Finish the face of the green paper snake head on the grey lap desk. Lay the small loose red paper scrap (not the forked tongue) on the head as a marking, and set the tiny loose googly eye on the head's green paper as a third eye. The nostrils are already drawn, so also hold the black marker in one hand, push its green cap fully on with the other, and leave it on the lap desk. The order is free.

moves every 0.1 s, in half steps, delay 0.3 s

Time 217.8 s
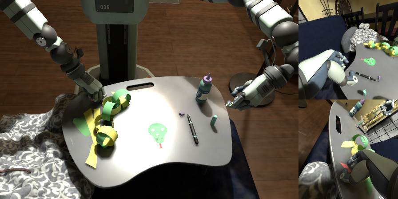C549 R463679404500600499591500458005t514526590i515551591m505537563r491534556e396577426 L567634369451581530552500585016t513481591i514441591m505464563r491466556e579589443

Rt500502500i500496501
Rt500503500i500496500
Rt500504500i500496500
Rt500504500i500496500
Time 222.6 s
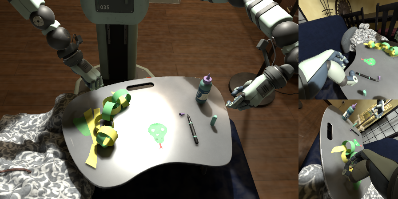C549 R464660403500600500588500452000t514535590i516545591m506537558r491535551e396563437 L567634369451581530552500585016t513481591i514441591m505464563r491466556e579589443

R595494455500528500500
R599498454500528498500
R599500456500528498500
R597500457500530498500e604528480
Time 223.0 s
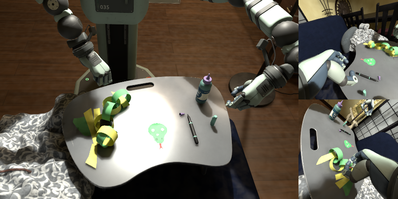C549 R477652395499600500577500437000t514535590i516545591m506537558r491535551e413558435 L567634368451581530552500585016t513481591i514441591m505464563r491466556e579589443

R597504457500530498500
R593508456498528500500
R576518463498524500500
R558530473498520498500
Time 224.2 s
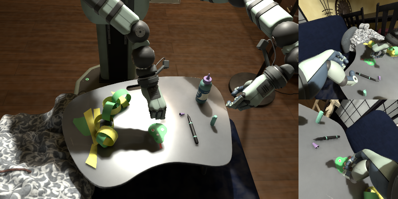C549 R519669376500600500539500408000t514535590i516545591m506537558r491535551e456586426 L567634368451581530552500585016t513481591i514441591m505464563r491466556e579589443

hold
hold
R492504493e494514493
R487512486e489524486
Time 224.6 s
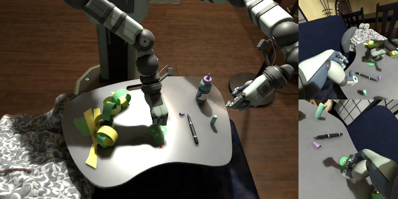C549 R520673375500600500537500407000t514535590i516545591m506537558r491535551e457590425 L567634368450581530552500585016t513481591i514441591m505464563r491466556e579589443

R487518488e491526488
R493518495
R498510500
hold
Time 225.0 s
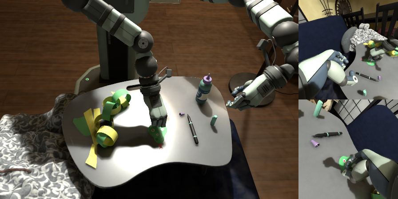C549 R518675373500600500537500407000t514535590i516545591m506537558r491535551e455593423 L567634368451581530552500585016t513481591i514441591m505464563r491466556e579589443

hold
hold
hold
hold
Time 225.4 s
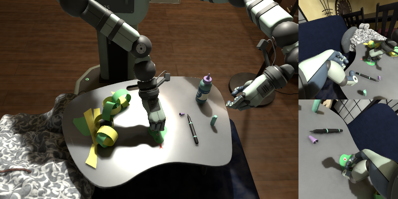C549 R518677373500600501537500407000t514535590i516545591m506537558r491535551e455594422 L567634368450581530552500585016t513481591i514441591m505464563r491466556e579589443

Rt501501499i500499499
Rt501496500i500503500m500500502r500499502
Rt501491500i499508500m500499503r500499504
Rt500490501i499509501m500500504r500499504
Rt500492500m500499503
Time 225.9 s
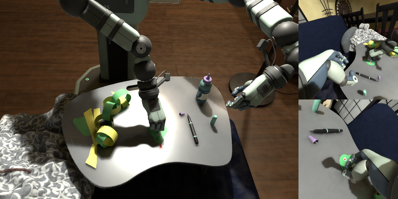C549 R518677373500600500537500407000t514535590i516545591m506537558r491535551e455594422 L567634368451581530552500585016t513481591i514441591m505464563r491466556e579589443

Rt500496500m500500502
Ri500501500
hold
hold
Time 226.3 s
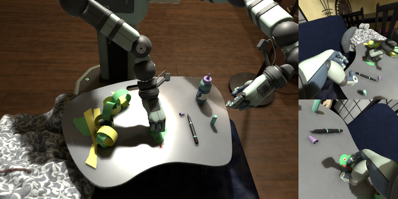C549 R518677373500600500537500407008t514525591i515554592m506536562r491534555e455594422 L567634368451581530552500585016t513481591i514441591m505464563r491466556e579589443

hold
R498492502
R498482502
R498472500
R498468502
R498462502
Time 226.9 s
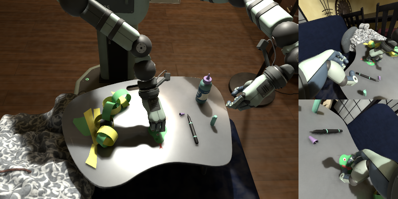C549 R518676373500600500537500407009t515524591i515555592m506536562r491534555e455593423 L567634368451581530552500585016t513481591i514441591m505464563r491466556e579589443

R500452502
R504448501
R505454503
R502468502
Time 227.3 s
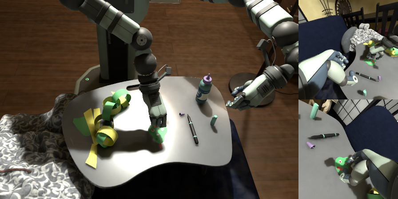C549 R518668373500600500537500407009t515524591i515555592m506536562r491534555e454588424 L567634368451581530552500585016t513481591i514441591m505464563r491466556e579589443

R500482502
R498494502
hold
hold
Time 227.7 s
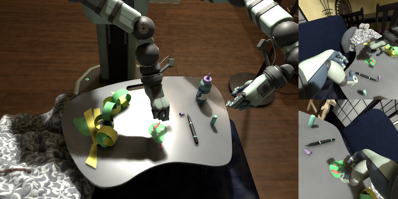C549 R519661373500600500537500407009t515524591i515555592m506536562r491534555e454584425 L567634368450581530552500585016t513481591i514441591m505464563r491466556e579589443

Rt500499501i500501502
Rt500494507i499508508m499501510
Rt500483513i501521513m498512529
Rt499474512i502527510m499531539
Rt500473506i504525503m500549531
Rt498481501i505514500m501538515
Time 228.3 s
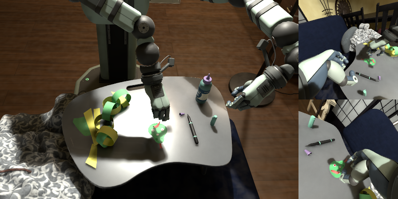C549 R519661373500600501537500407021t515518598i514564601m505537574r491534555e454584425 L567634368451581530552500585016t513481591i514441591m505464563r491466556e579589443

Ri504506499m501523502
Rm501511500
hold
Rt500499500
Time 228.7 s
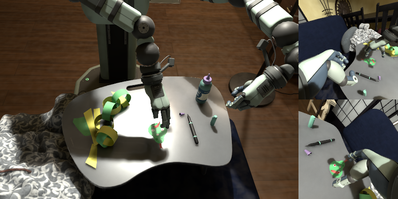C549 R519661373500600501537500407081t513491604i519589604m505583606r491534555e454584425 L567634368451581530552500585016t513481591i514441591m505464563r491466556e579589443

hold
hold
R502498502501502494500t500507501i500499500m500498499
R507496503501504487500t500511501i500495500m500494499
R513494505504504481500t500511501i500493500m500491500
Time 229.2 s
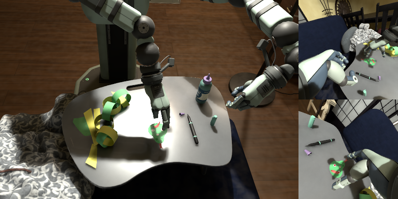C549 R519661373500600501537500407081t513489603i520586605m505590606r491534555e454584425 L567634368451581530552500585016t513481591i514441591m505464563r491466556e579589443

R517492504504506472500t500510500i500493499m500490500
R522492506507508468500t500510500m500489500
R522492506507508464500t500511500i500495499m500489500
R524492507507508464500t500506500i500493500m500489500
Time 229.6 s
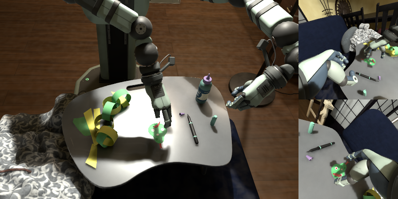C549 R523660374514599503534498406065t513501605i520577606m505581605r491534555e451585423 L567634368450581530552500585016t513481591i514441591m505464563r491466556e579589443

R524490505506508462500t500505500i500491500m500490500
R524492507509508463500t500504500i500496500m500495500e467536480
R522492508509508463500i500496500m500496500
R522492506507508464500t500499500i500499500m500499500
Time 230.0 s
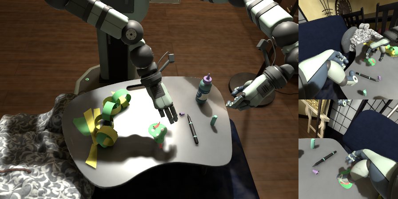C549 R530658375542591506526494404043t513511604i520568606m505566605r491534555e444589419 L567634368450581530552500585016t513481591i514441591m505464563r491466556e579589443

R522492506506508462500t500508499i500494499m500495499r500500499
R524494505508508461500t500501500i500499500m500499500r500500501
R524494507509508463500t500505500i500497500m500497500r501500500
R524494507507508464500t500498500i501500500m500502500r500500501
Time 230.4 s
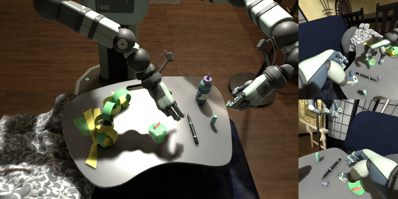C549 R535657375561579507520494402038t513514604i520565605m505564605r491534555e438596416 L567634368451581530552500585016t513481591i514441591m505464563r491466556e579589443

R524494507507510464500
R524494507509510463500m500502500
R524494507508508461500
R526496507506508462500
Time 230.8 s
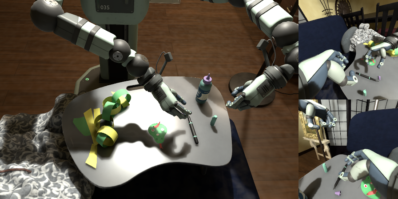C549 R541656376580559507512495401035t513516604i520563605m505563605r492534556e436605414 L567634368451581530552500585016t513481591i514441591m505464563r491466556e579589443

R528502506507508466500i499500500
R536516507504506472500
R542532505504504481500
R544544505502502489500
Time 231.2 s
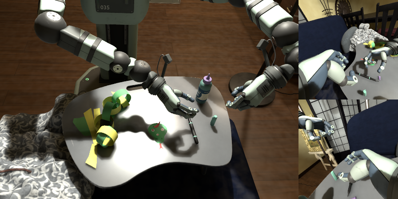C549 R548655377594534504504499400036t513515604i520563605m505564605r491534556e437615414 L567634368451581530552500585016t513481591i514441591m505464563r491466556e579589443

R539548502
R531540504
R523530503
R513516501
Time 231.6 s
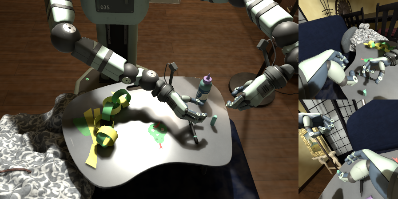C549 R556664378596528503503500400036t513515604i520564605m505564605r491534556e447625419 L567634368451581530552500585016t513481591i514441591m505464563r491466556e579589443

hold
hold
hold
R510504500t500503500i500497500m500497500
